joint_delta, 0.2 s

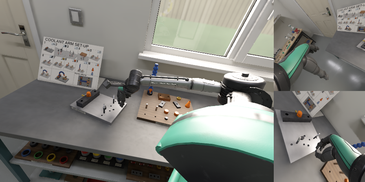R joints 82 97 -83 119 51 -63 70, 459 -466 80, 0 0 -100, 81 -58 0, 11, tips 15 35 124, 24 60 125, 6 60 125, -10 43 56, -22 42 51. L joints 121 -4 -49 55 51 -112 45, 556 -38 488, 0 0 -100, -100 0 0, 96, tips 15 12 123, 21 -106 124, 4 -106 125, -13 -107 122, -28 -104 102. Torso joints 201. Base. Head -53 26. Camera 134 -74 490, 45 -72 -53, -79 -60 14

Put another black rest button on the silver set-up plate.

R502405514465469395612489t501509497i499495498m500496498r500500500l501499501 B500500500
